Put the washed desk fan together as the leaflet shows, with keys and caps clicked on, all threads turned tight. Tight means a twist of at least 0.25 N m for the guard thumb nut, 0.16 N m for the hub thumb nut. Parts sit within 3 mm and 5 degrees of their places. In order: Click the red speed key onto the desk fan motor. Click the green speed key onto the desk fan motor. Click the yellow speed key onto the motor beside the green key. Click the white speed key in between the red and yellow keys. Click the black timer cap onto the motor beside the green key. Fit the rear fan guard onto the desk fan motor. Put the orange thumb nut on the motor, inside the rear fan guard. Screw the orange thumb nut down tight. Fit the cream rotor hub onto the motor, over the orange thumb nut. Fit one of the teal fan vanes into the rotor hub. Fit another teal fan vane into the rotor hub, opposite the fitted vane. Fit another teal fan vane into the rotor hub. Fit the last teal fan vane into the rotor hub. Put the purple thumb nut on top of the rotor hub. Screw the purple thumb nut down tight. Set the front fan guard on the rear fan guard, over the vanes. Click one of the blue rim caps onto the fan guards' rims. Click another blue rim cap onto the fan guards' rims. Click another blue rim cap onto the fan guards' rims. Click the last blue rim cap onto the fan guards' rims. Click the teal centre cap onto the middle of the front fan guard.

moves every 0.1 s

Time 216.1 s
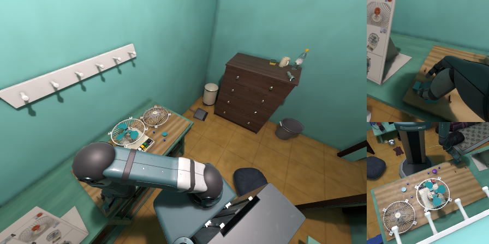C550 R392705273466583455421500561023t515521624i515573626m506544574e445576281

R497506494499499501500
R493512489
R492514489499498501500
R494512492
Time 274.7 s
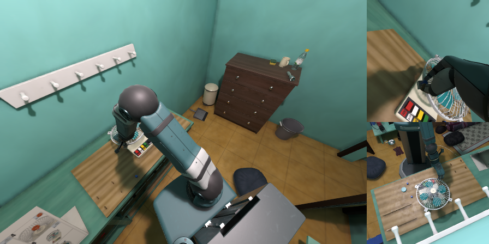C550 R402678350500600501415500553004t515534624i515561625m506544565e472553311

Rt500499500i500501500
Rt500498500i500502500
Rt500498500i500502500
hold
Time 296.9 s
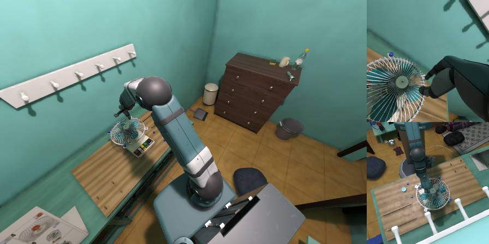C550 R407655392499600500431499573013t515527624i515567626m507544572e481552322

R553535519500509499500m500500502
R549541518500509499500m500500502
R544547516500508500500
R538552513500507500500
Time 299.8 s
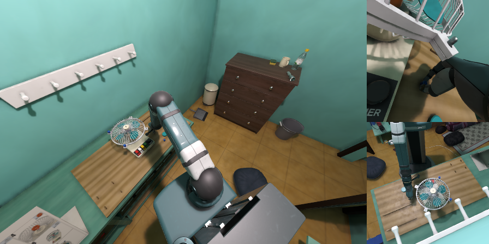C550 R436713402500600500445500583004t515532624i516559625m507544573e478582345

Rt501513496m500500497
Rt500511497i501490497m500500497
Rt500506499i501494499m500500497
Rt500505499i501495499m500500497
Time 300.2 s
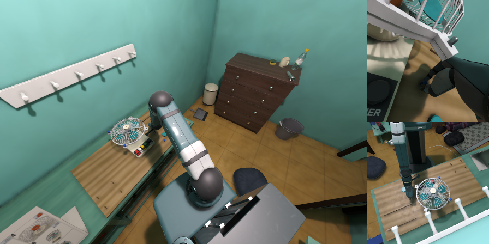C550 R436713402500600500445500583003t515533624i516559625m507544569e478582345

R500498500m500500497
R499486500m500500497
R498471501
R496456501
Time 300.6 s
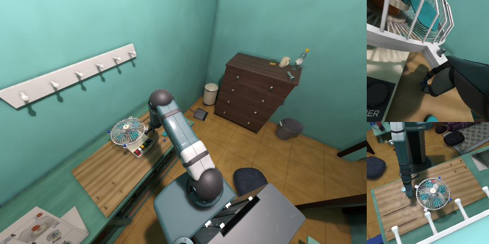C550 R435707402500600500445500583004t515533624i516559626m507544566e479578344

R493447502500499500500
R488444504500498500500
R482444506500498500500t501507498i501493498m500501499
R476447508500497500500t501505498i501495498
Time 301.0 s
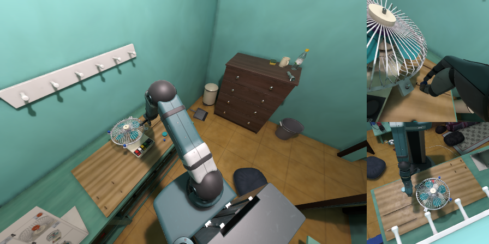C550 R431684403500600500443500582004t515533624i516559626m507544565e482564336

R469450510500496500500
R461458512499496500500
R455466515499495500500
R449479516500495500500
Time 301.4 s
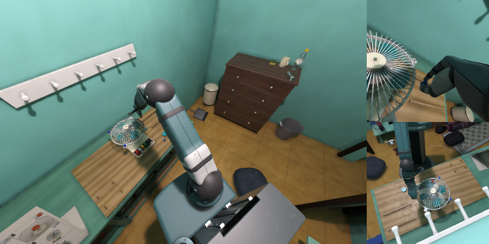C550 R415666408500600500438500579004t515533624i516559625m507545565e480561332

R446492517500495500500
R450509515500495500500t500506499i500494499
R459522513t500507498i500493498
R474528508501498501500t501509498i501491497m500500499
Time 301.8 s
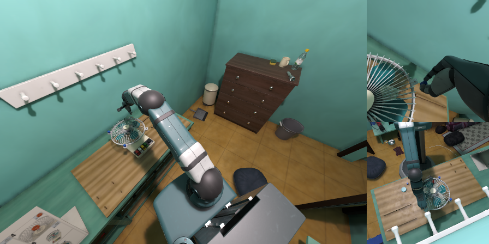C550 R395668415501600499433502574004t515533624i516559626m507545565e470577337

R487527504t501510498i502490497
R495517501t501511497i502489496m500500498
Rt501507498i501493498
Rt500505499i500495499m499500500
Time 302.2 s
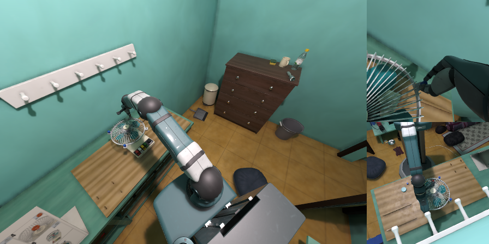C550 R392675416500600500433500574004t515533624i516559625m507545563e468584338

hold
R500501500m500500502
R501505500500501500500i501494498
R502508500499502501500
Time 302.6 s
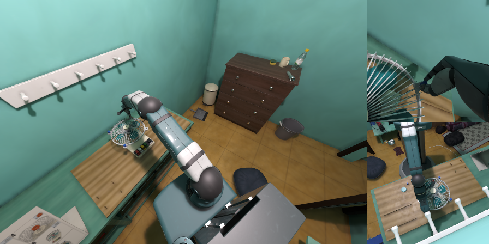C550 R392675416500600500433500574004t515533624i516560626m506545564e467584338

R502506500
Ri501494498
hold
R500500500
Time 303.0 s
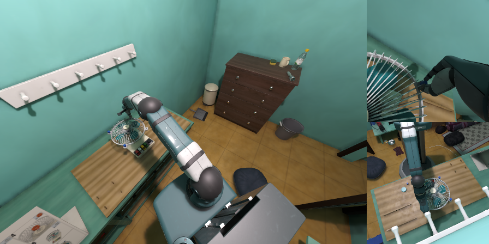C550 R392677416499600499434500575004t515533624i516560626m507545565e468584339

Ri501493498
Ri501494498
hold
R501501500
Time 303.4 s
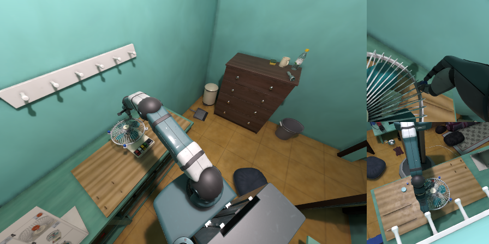C550 R392677416499600499434500575004t515533624i516560625m507545565e467585339

R500501500
R498501500
R496501499500499500500
R497500499
